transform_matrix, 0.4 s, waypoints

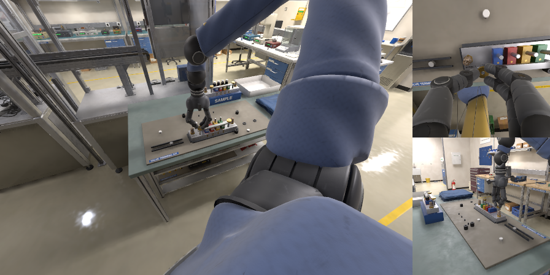R 529 -478 107, 0 0 -100, -57 -82 0, 9, tips 0 -15 175, 15 16 177, -15 17 177. Base. Head -48 44. Camera 108 -68 585, 48 -53 -70, -74 -67 0
matrix: 0.822 -0.570 -0.001 0.529 -0.570 -0.822 -0.002 -0.478 0.000 0.002 -1.000 0.107; gripper: 0.009; thumb: 0.000 -0.015 0.175; index: 0.015 0.016 0.177; middle: -0.015 0.017 0.177
base: 0.000 0.000 0.000
head: -0.839 0.766

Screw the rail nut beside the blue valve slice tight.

matrix: 0.171 -0.985 -0.005 0.531 -0.985 -0.171 0.003 -0.480 -0.004 0.005 -1.000 0.105; thumb: 0.000 -0.016 0.176; middle: -0.015 0.016 0.177
head: -0.838 0.766
